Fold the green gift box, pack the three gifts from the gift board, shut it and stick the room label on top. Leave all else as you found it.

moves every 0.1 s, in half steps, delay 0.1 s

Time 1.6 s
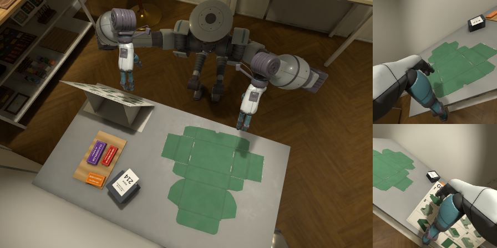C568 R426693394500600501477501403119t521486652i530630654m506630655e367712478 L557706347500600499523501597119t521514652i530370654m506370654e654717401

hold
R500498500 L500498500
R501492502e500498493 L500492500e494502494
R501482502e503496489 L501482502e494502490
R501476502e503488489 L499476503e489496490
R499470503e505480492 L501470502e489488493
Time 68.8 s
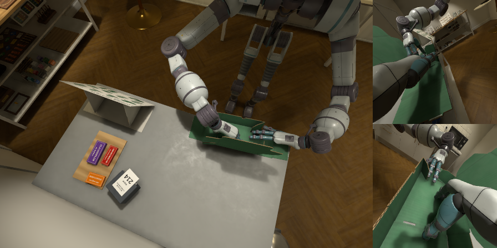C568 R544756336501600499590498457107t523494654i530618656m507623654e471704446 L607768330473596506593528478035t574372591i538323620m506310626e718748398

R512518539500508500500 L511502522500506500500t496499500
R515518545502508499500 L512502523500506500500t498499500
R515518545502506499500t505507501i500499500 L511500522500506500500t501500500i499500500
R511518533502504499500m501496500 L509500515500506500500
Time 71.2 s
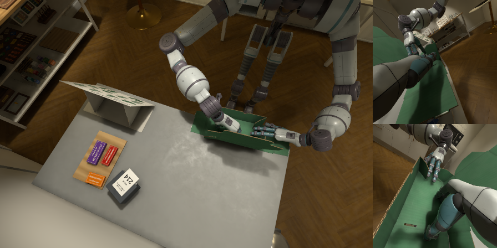C568 R546757342501600499586499449109t523493654i529622655m508622654e469705452 L609768334473596507593528476035t572372592i538323619m506310626e720747400

R492518491501510497500t498504500i500499500 L498502497500500500500
R498516513500508500500t498507501i500497500m498499501e491500520 L503504505500504500500
R505516527500508500500t499509501i500496500m498498501e488498526 L506502510499506498500
R510518532499508498500t502507501i500498500m500496501 L507500512499506498500
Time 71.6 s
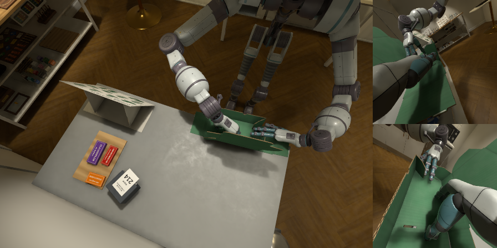C568 R546756343500600499583499444107t517495653i529619655m505625654e468704453 L609768334473596507593528475035t572372592i538323619m506310626e721747400

R507518524t505504501i500501500m501496501
Rt506502501i500502500m501497501 L502502503
Rt506501501i500502500 Li499500500
Rt506500501i500502500m501498501
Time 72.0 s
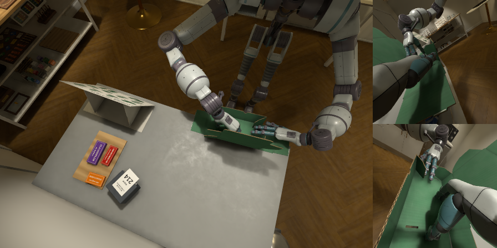C568 R546756345500600498582499443107t516495653i529620655m505624654e467704455 L610768335473596507592527473035t572372592i538323619m506310626e722747400

hold
Rt506500500
Rt506502501i500499500 L513502487i501500500
Rt506503501i500498500m501498500 L544504464
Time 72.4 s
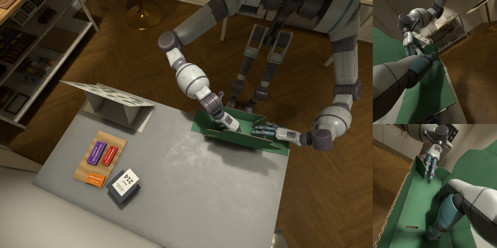C568 R546756345500600498582499443107t516495653i529621655m505624654e467704455 L611768335474596507592527473035t572372592i537323619m506310626e722747400

R499518498t506502501i500499500 L573502454
R495518484502504496500 L589496466
R491518473t505501501i500501500m500499501 L594488486502500499500
R487516466501506497500i500502500 L593482500
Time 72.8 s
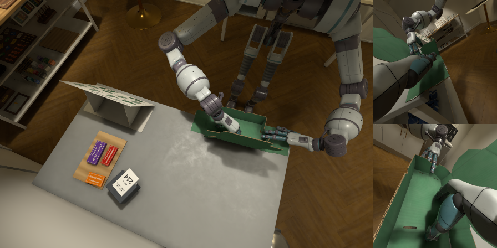C568 R546757343501600499581498442110t523491653i529621655m507622654e468705453 L629767328473596507592528473035t572372592i538323619m506310626e731741401

R487514470500504496500t499503501 L575484504
R490510483497502488500 L540492501
R492508495495496484500t497506501i500498500m499499500
R498508504495484487500t496511502i500496500m499498500
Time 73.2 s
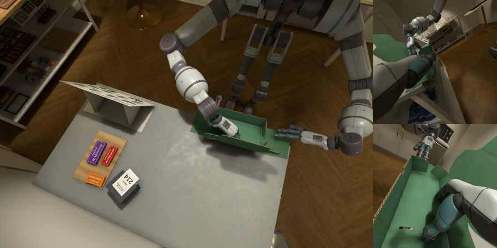C568 R545756339507600499580494441111t526490653i529621655m506622655e469706453 L639764329473596507592528473035t572372592i538323619m506310626e738738404

R503512510496474493500t496512502i500495501m500498500
R509514511497470495500t494502500i500504499m500502500
R509518507497476499500t493501500
R505522501498486508500t492502500
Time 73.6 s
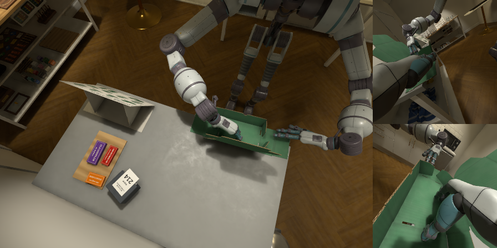C568 R546756342507600499589493455112t526490653i529622655m506623655e470706451 L639764329474596507592527473035t572372592i538323619m506310626e738738404

R503522501500494512500t492503500e502494487
Rt492504500e500496496
Rt494503500
hold
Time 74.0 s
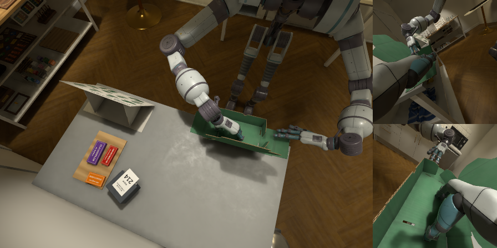C568 R546756342501600499590498457111t519492653i530624655m506624654e470704449 L639764329474596507592527473035t572372592i538323619m506310626e738738404

Rt497503500
Rt498503500
R499518498 L499502494
Rm500499501 L490500464499496498500
R500520500t499504501 L480498428500490496500
L480500435
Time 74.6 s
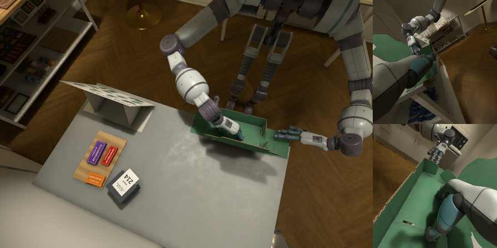C568 R546756342501600499590498457111t519492653i529624655m506623654e470705449 L638764324474596506593527475035t572372592i538323619m506310626e734738399

Rt500504501 L489502469499496498500
hold
Rt499505501
Rt500505501m500500501
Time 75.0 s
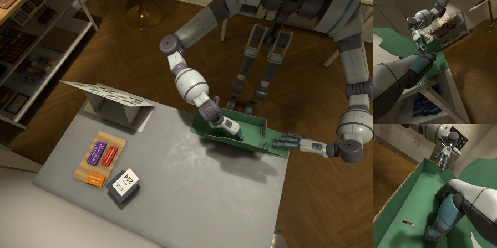C568 R546756341502600499590498457111t520492653i529624655m506623654e470705449 L636764318475597506594525477035t572372592i538323619m506310626e732738397

hold
R498502497500500500500
Rt501506501
R501504497t501504501
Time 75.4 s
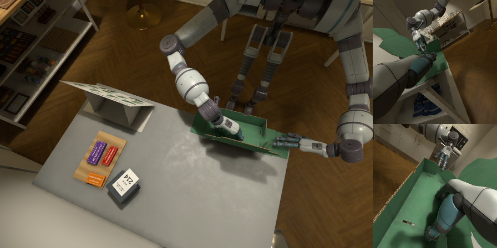C568 R546756341501600498590498457109t520494653i529624655m506623655e470704449 L636764318475597505594525477035t572372592i538323619m506310626e732738397

hold
hold
R503516501502500499500t501502501 L483502471502496499500
R504524502 L462502444501494497500
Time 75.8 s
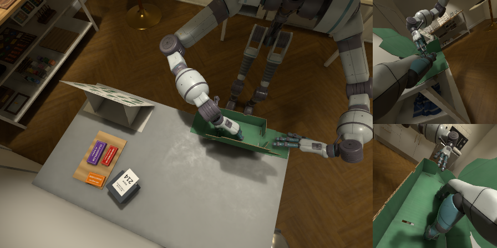C568 R546756341501600498591498458108t521494653i529624655m506623655e470705449 L636764318475597505594525478035t572372592i538323619m506310626e731738396

R502526503t501502501m500501500 L435506446
L423512472
Rm500502500 L444506512
Rt502503500m500503500 L477496547
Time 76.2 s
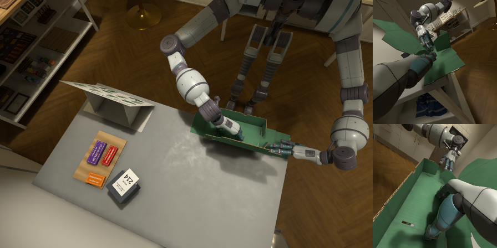C568 R546756341501600498590498457109t520493654i529624655m505622654e470705449 L622765310476597506595524480035t572372592i538323619m506310626e720740388

Rt503502500m500503501 L489492560
L483496554
Rm501503501 L488510526
Rt504502501 L502522496
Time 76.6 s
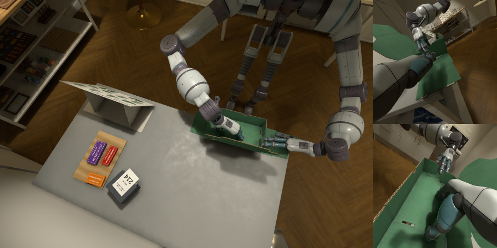C568 R546756341501600498591498457109t520493653i529624655m505622654e470705449 L620764321477597504595524480035t572372592i538323619m506310626e724742394

L537514464m501500500
Rt504502501m501503501 L566498442
Rt505502500 L565486426
Rm501504501 L542486419
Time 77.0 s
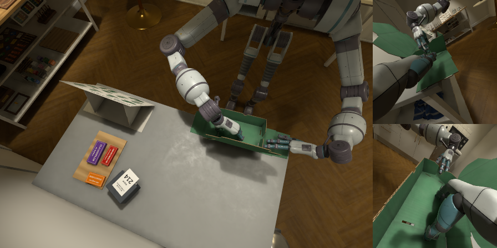C568 R546756341501600498591498458109t520493653i529624655m506622654e470705449 L629765313476597505595525480035t572372592i538323619m507310626e725738391

Rt505502501 L506488405501502497500m499500500
R501526502503500498500 L472494403
L437498430499502498500
R500526504m501505501 L412500469
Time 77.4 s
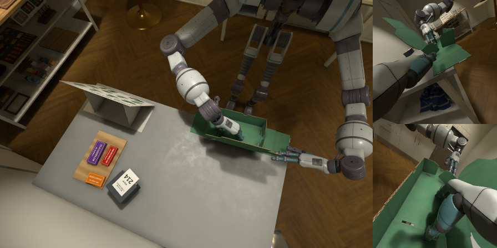C568 R546756341501600498591498458109t521493653i529624655m506622654e470705449 L628762295476597506595525479035t572372592i538323619m506310626e713734378

L397498503
L397498522
Rt505501500m500506500 L417500533
L443500537
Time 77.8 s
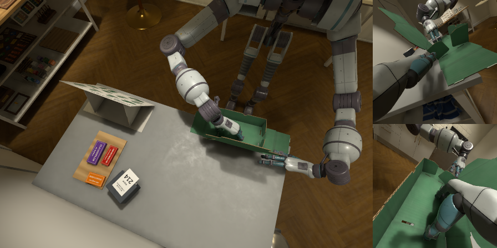C568 R546756341501600498591498458109t521494654i529624655m506622655e470705449 L608762296477597506595524478035t572372592i538323619m506310626e703737375

L476500542
L501502544
L507502528
Rt505501501 L505502504
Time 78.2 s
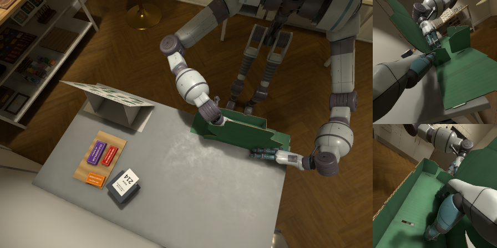C568 R546756341501600499591498458110t521493653i529624655m507623654e470705449 L604762305477597505595524479035t572372592i535323620m506310626e706740380

L513504467
Rm498505501 L530504438i503500499
L555504437i501500500
Rt506500500m498504501 L570506454
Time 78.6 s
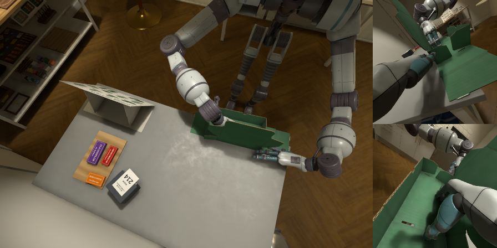C568 R546756341501600499591498458110t521494654i529624655m507624654e470705449 L609762297476597505595524478035t572372592i538323619m506310626e705736376

L553504475
Rm497503500 Li499500500
hold
hold
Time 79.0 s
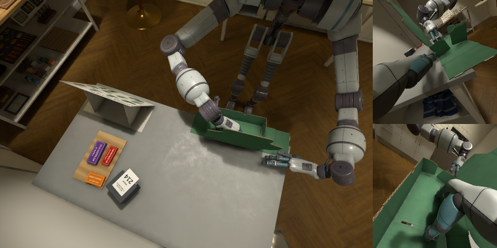C568 R547756341501600498591498459111t521492653i529624655m506624654e470705449 L618762293476597505594525478035t572372592i538323619m506310626e708735376

hold
Rm498502501
L500504496
Rm498501501 L500504496
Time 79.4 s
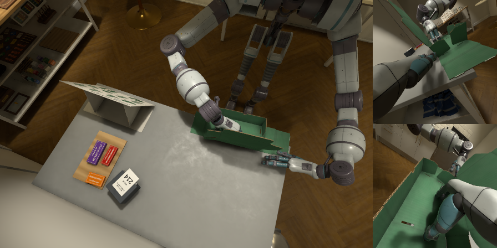C568 R547756341501600499591498459111t521492653i529624655m506625654e470705448 L618762293476597505595524478035t572372592i537323619m506310626e708735376

hold
Rt506501501
Rm498501501
Rm499500501
R498524501 L520502507
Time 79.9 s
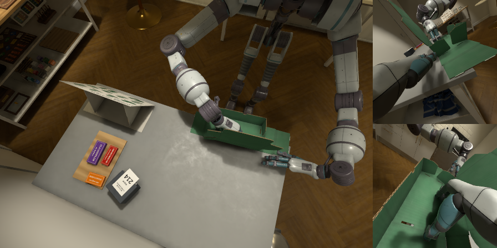C568 R547756341502600499591498459111t521493653i529624655m506624654e470705449 L618762293476597505595524478035t572372592i537323619m506310626e707735376

L559502521
L581502542
R499522503 L575502567
Rm498500501 L555502584
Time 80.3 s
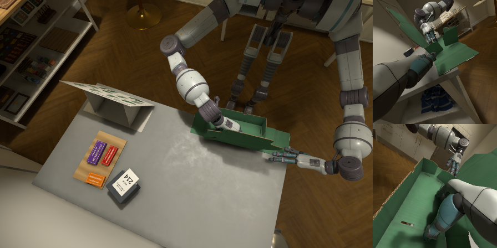C568 R547756341502600499591498459111t522492653i529624655m506624655e470705449 L632762302476597504595524478035t572372592i537323619m506310626e721736385

L539504593
Rm498499501 L531506598
Rt505502500 L530506601503500501500
L530506601504494502500
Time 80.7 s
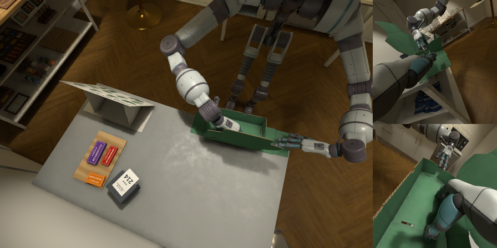C568 R547756341502600499591498459111t522492653i529624655m506624655e470705449 L640763322477597504595524479035t572372592i537323619m506310626e737737401

L527506600504488502500e575490595
L523508598502484503500e581474596
L521508594503482505500
Rm499498500 L520508595503482505500e544502613
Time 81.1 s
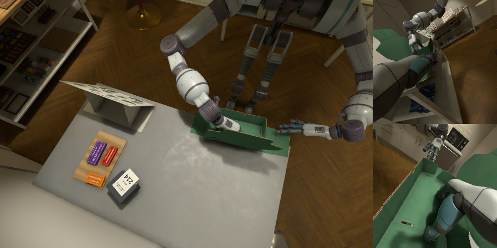C568 R547756341502600499591498459112t521492653i529624655m505624655e470705449 L645764343474597502596526490035t572372592i537323619m506310626e753733422

Rt505503501 L512510598503482505500e527514624
L491510594500484504500e516512609
Rt505504501 L453510570e495518554
L418512546503498501500
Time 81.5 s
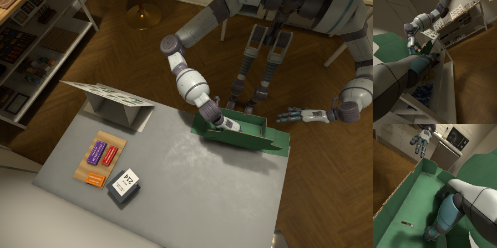C568 R547757341501600499591498459112t521492653i529624655m505624654e470705448 L643765362471596499596529501035t572372592i537323619m506310626e756736442

Rt506504501 L398512528503500501500
Rm500497501 L405510520
L429508503
Rt505505502m499496502 L456506482
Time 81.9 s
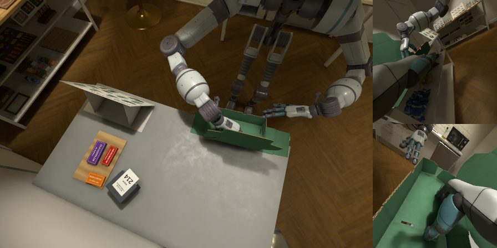C568 R547757341501600499591498459112t522492653i529624655m506625654e470705448 L625767367472596500596528501035t572372592i537323619m506310626e748744436

L476504468e470520474
L485502460
Rm499496501 L490504459
L490504464
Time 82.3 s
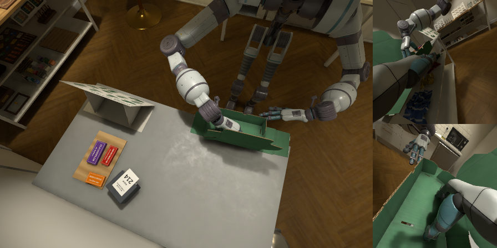C568 R547756341502600499591498459111t522492653i529624655m506624655e470705449 L621768360471596500596529500035t572372592i537323619m508310626e742747430

L493504476
L504500495
Rt504505501m500496501 L532494523m495500500
L561488536m495500500
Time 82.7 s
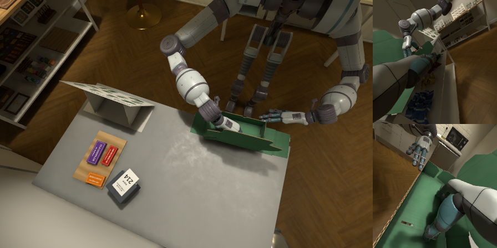C568 R547756341502600499591498458111t522492653i529624655m505624655e470705449 L623767359471596500596529500035t572372592i537323619m507311626e744745431

L582488521m499500500e559458551
Rt503506501m500496501 L589494496501496502500e548464548
L583508479500488512500m501500500e529484569
Rm501495501 L572522476500480519500e508504588
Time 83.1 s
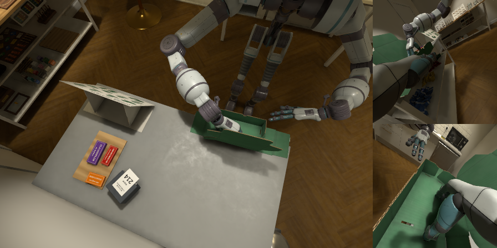C568 R547756341502600499591498458111t522492653i529624655m505624655e470705449 L640766360467594498594533504035t572372592i537323619m506311626e754739443

L566534474499476522500e488520593
Rm501495501 L552548478497480518500
Rt503507502 L518572487499488510500
L481582488
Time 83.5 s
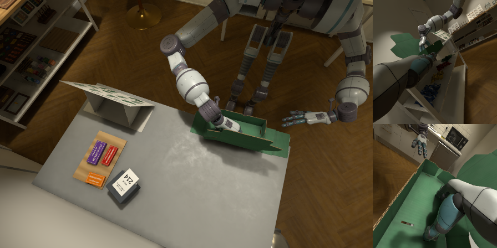C568 R547756341502600498591498458111t522492653i529624655m505624655e470705449 L650775356455589492587546516035t572372592i537323619m506311626e750744459

L453570472
L439546452
Rt503507501 L432522436
Rt502507501 L439506436
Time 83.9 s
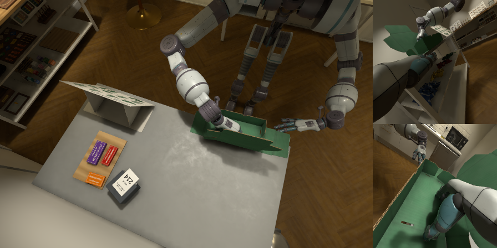C568 R547756341502600498591498458111t522492653i529624655m505624655e470705449 L638786348455589493588545516035t572372592i537323619m506311626e741751450

L465500460
Rt502508502m501494501
hold
L500500500
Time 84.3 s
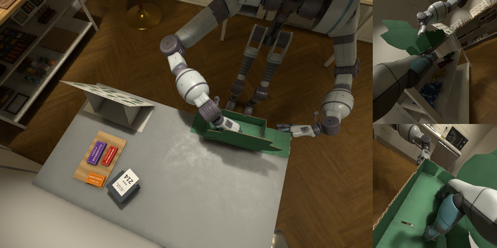C568 R547756341502600499591498458111t522492653i529624655m506624654e470705449 L634786343456589492588545516035t572372592i537323619m506311626e738753444

hold
Rt502509502
R499524503 L499486514500496500500
Rt501509502m501493501 L501466537500490500500
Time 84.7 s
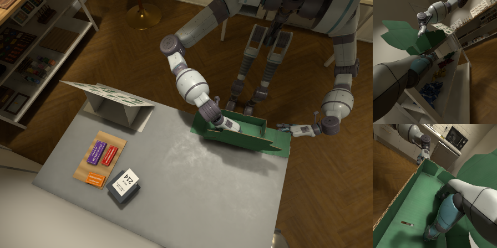C568 R547756341502600499591498458111t522492653i529624655m506624654e470705449 L634785344456589492588545517035t572372592i537323619m506311626e739752445

L499446533499492498500
L492434514501500497500
L482428490500514493500m501499499e514480438
L473428479502524487500e507476398
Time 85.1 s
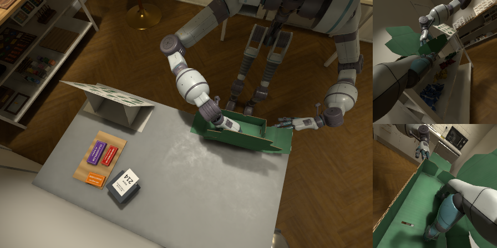C568 R547756341501600498590498457111t521492653i529624655m506624654e470705449 L633772348459591492589542517034t572372592i537325622m506312627e744748444

L459438482503524489500i501498497m501498498
L448454494503516493500i501497497
L459444494502516496500m501497496
Rt500509502 L483420480500520500500i500500501m501497496
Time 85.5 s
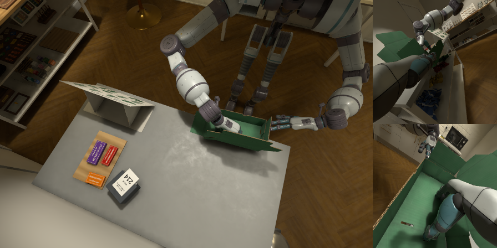C568 R547757341502600499591498458111t521492653i529624655m507622654e470705449 L625760346464593498593536505034t572372592i538321618m506314630e742745425

Rm500495501 L493410457501524502500m501494493
Rt502509502 L493418437502526503500
L493444446501518502500i500499498m501497497
Rm500496501 L497478472
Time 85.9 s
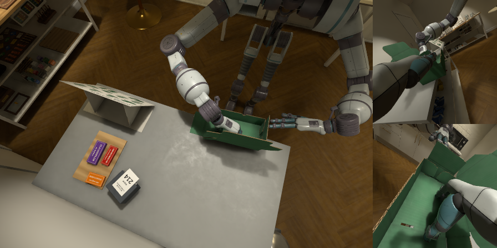C568 R547757341502600499591498458111t521491653i529624655m507622654e470705449 L624743337463593504592537490037t572372592i538322619m507308623e738739406

Rm499496501 L499498494i500500499
R499524503 Li500501501m500501501
Rm499496501 Lm499502502
Rm499497501 Lt507504502i499504505m499503503
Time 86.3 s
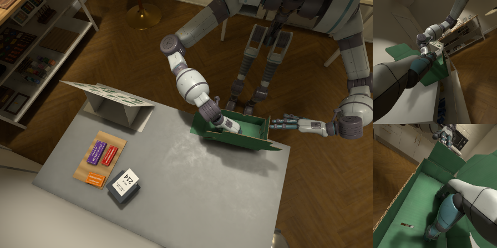C568 R547757341502600499591498458111t520492653i529624655m506622654e470705449 L624742337463593504592537490036t572372592i538322619m507309624e738739406

Lt525528518i497510512m499513513
Rt503509501 Lt524563540i494527524m499531523
Lt491594555i494538528m499545525
Rm499497502 Lt437607544i496529519m500542516
